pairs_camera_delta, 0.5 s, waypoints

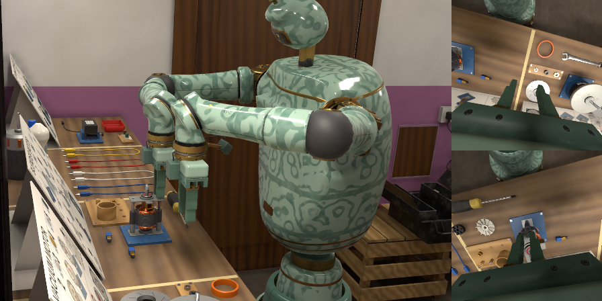R -166 101 1548, -7 96 28, 34 29 -90, 13. L -82 128 1302, -7 95 29, 34 29 -89, 41. Base. Camera 682, 7 -95 -30

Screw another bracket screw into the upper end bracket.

R: position x=-2 y=+3 z=-4 rotation rx=+0.4 ry=+0.1 rz=+0.5 grip=-1 | L: position x=-1 y=+0 z=+1 rotation rx=-0.1 ry=+0.0 rz=-0.1 | base forward=+0 left=-1 turn_left=-0.1
